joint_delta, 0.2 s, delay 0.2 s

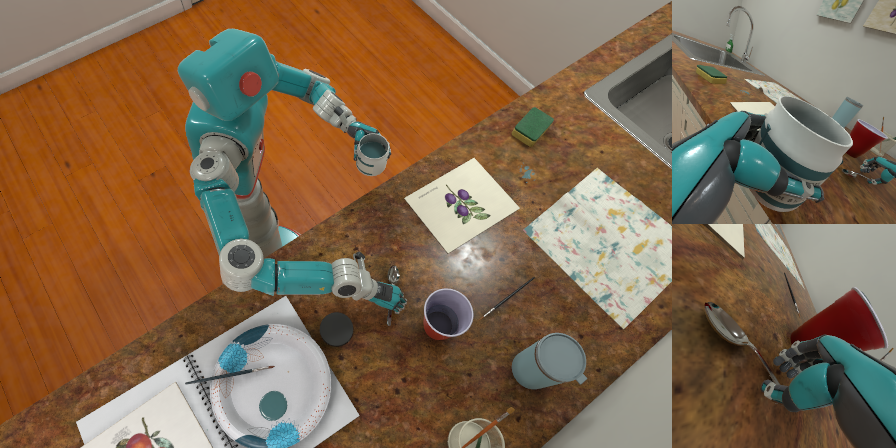R joints 103 67 -107 80 78 -35 22, 457 -312 17, 17 0 -99, 99 1 17, 18, tips 10 17 82, 14 44 82, 3 45 82, -8 45 80, -18 46 72. L joints 40 31 -39 134 16 -58 118, 368 -9 117, 32 -93 -19, -95 -32 0, 63, tips 9 8 81, 13 -69 82, 2 -67 84, -8 -68 81, -19 -69 67. Torso joints 327. Camera 391 -631 1028, -7 43 -90, 99 17 0

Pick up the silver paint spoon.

R495498500498498505502499t500501500i500500500m500500500r500500500 L501500500500500499500488t502455496i500521503m501519499r500513502l500500500
